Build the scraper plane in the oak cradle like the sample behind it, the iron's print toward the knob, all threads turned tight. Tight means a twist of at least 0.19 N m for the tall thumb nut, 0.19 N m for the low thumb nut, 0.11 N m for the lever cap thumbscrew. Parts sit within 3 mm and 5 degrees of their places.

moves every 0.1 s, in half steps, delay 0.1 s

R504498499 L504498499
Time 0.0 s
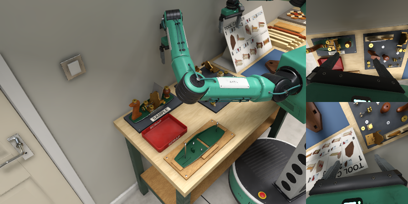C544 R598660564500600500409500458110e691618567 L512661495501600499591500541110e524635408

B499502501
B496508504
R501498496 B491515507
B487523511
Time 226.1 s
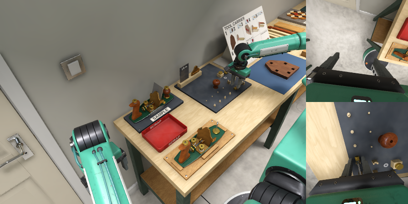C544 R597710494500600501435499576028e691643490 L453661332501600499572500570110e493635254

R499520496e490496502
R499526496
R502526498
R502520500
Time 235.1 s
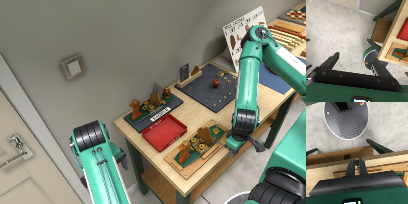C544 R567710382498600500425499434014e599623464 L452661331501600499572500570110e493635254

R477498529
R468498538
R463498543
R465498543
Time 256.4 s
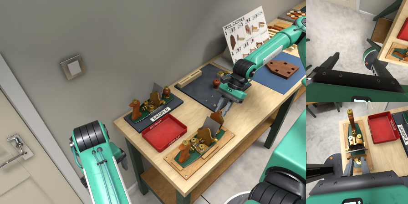C544 R557688420455581463435499576023e659631491 L452661332501600499572500570110e493635254

R495512493
R498504498
hold
hold
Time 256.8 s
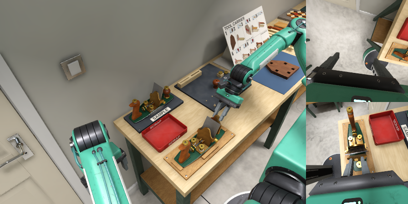C544 R555692418455581462435499576023e655631491 L452661332501600499572500570110e493635254

R504496499
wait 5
R497494494
R490490490
R483486485500500502500
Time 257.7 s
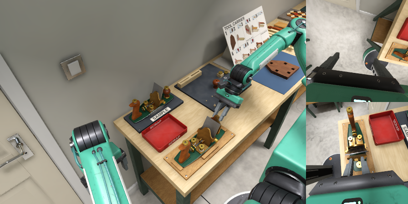C544 R554692418455581462435499576023e655631491 L453661332501600499572500570110e493635254

R483484483
R485488482498498502500
R485496484
R490506488
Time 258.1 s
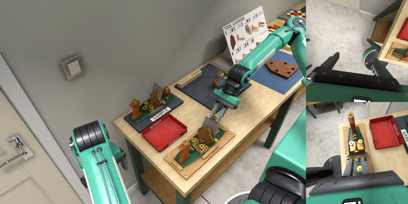C544 R550689414455581462435499576023e649629490 L452661331501600499572500570110e493635254

R493512493
R495520495
R495528493
R492534491e474496492
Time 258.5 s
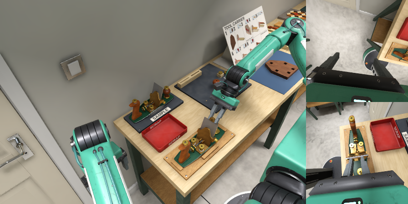C544 R548690413454580461434499575023e647630490 L453660332501600499572500569110e493635254

R490524492e479496494
Re496498499
hold
hold
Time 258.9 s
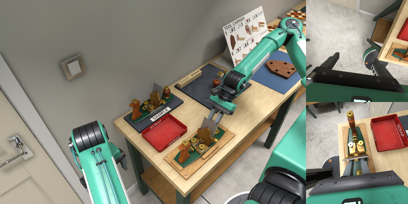C544 R547695412455581462434499575023e643629489 L452661332501600499572500570110e493635254

hold
R502506500
R502518500
R499524496
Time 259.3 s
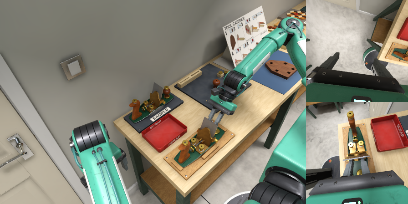C544 R547696412455581462434499575023e643629489 L452661331501600499572500570110e493635254

R497522494
R495518495
R495512495
R499504496
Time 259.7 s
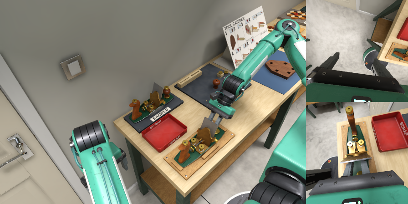C544 R545701410455580462434499575023e639631489 L452661332501600499572500570110e493635254

hold
hold
R502498500500500500515
hold
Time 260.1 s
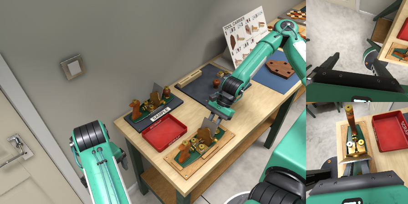C544 R545702410455581462434499575023e639631489 L452661332501600499572500570110e493635254

hold
hold
R506498501
R511494506
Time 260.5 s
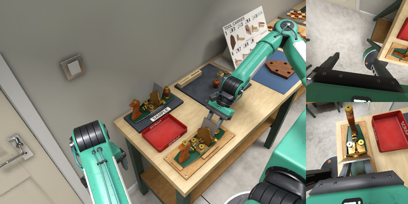C544 R545702410455581462434499575038e639631489 L452661332501600499572500570110e493635254

R519480513
R528460519
R535452534502500502500
R540454552507496505500
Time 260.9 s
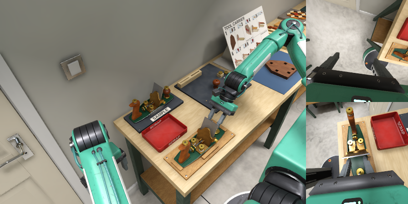C544 R550695415454581462435498576038e649631490 L452661331501600499572500570110e493635254

R543466571518490507497
R543478590531482513500e586508503
R541490602544474517500e583508499
R540498609554470517500e581512498
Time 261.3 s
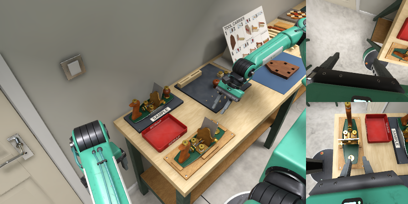C544 R558690431451583471428481567035e663632492 L453661332501600499572500570110e493635254

R538502609557468514500e572516495
R536506609559468512500e568518494
R534506612558468508500e562520493
R536508611560468504500e557520492
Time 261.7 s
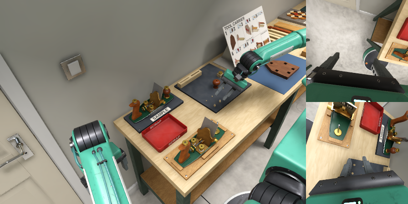C544 R565690455446584495419451533035e680636491 L452661332501600500572500570110e493635254

R536508611561468501500e555522490
R534506610560468497500e551522491
R534506610560470493500e543520490
R536506611561470489500e539520489
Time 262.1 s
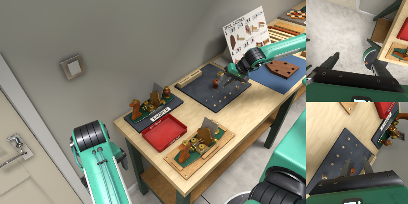C544 R573692483445580522417447483035e696642488 L453661332501600499572500570110e493635254

R536508609561472487500e537520489
R536508609560474483500
R538510609560474481500
R537516607557476478500
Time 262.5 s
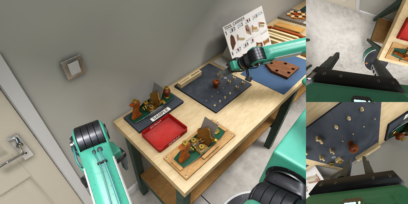C544 R581694507447571545420473447035e704647485 L453661332501600499572500570110e493635254

R534524600547482479500
R528532586536488483500
R521538563523492490500
R515540536
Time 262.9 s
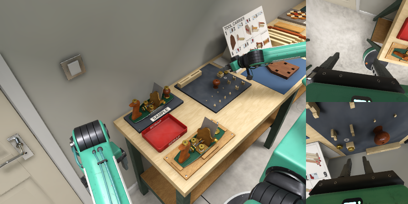C544 R587701526449563559424500435035e707652485 L453661332501600499572500570110e493635254

R509536515504500499500
R503524504
R500512500
hold
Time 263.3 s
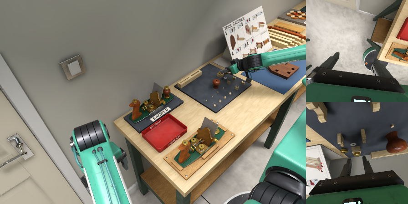C544 R588707528450563560424501434035e707654485 L453661332501600499572500570110e493635254

hold
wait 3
R500498498
hold
R502498498
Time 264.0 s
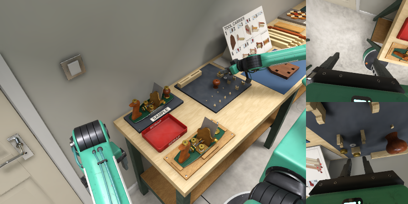C544 R587707528450563560424501435035e707654485 L453661332501600499572500570110e493635254

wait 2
R497504507
R492510514
R489516516
R487516517
